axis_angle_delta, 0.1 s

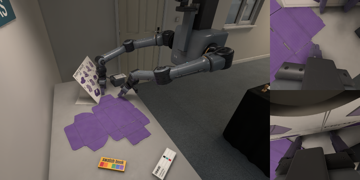R 581 -403 17, 1 0 -100, -42 -91 -1, 94. L 483 -251 33, 47 -38 -80, -65 -76 -1, 0. Base. Camera 825 726 760, -38 -75 -55, -90 44 2

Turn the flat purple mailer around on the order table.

right position: 0.1 -0.1 0.0
left position: 0.0 0.0 0.0; gripper: 0.5
